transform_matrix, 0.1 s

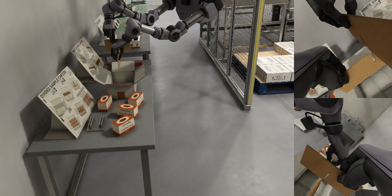R 704 -21 369, 4 7 -100, 52 85 8, 0, tips 15 38 124, 21 51 125, 5 50 125, -12 42 56, -28 40 51. L 727 66 274, 7 -5 -100, -81 58 -9, 0, tips 16 -40 124, 21 -53 125, 5 -52 125, -12 -43 56, -28 -40 51. Base. Camera 1421 1558 814, -45 -76 -46, -84 54 -7
right matrix: -0.855 0.516 0.042 0.704 0.518 0.852 0.072 -0.021 0.002 0.083 -0.997 0.369; gripper: 0.000; thumb: 0.015 0.038 0.124; index: 0.021 0.051 0.125; middle: 0.005 0.050 0.125; ring: -0.012 0.042 0.056; little: -0.028 0.040 0.051
left matrix: -0.577 -0.813 0.074 0.727 -0.817 0.575 -0.046 0.066 -0.005 -0.087 -0.996 0.274; gripper: 0.000; thumb: 0.016 -0.040 0.124; index: 0.021 -0.053 0.125; middle: 0.005 -0.052 0.125; ring: -0.012 -0.043 0.056; little: -0.028 -0.040 0.051
base: 0.000 0.000 0.000

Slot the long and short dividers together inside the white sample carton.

right matrix: -0.856 0.516 0.041 0.704 0.518 0.852 0.072 -0.021 0.002 0.083 -0.997 0.349; thumb: 0.018 0.059 0.115; index: 0.020 0.039 0.120; middle: 0.005 0.042 0.121; ring: -0.012 0.043 0.056; little: -0.027 0.040 0.051
left matrix: -0.577 -0.813 0.074 0.727 -0.816 0.576 -0.046 0.066 -0.005 -0.087 -0.996 0.254; thumb: 0.019 -0.061 0.115; index: 0.020 -0.041 0.120; middle: 0.005 -0.044 0.121; ring: -0.012 -0.042 0.056; little: -0.027 -0.040 0.051
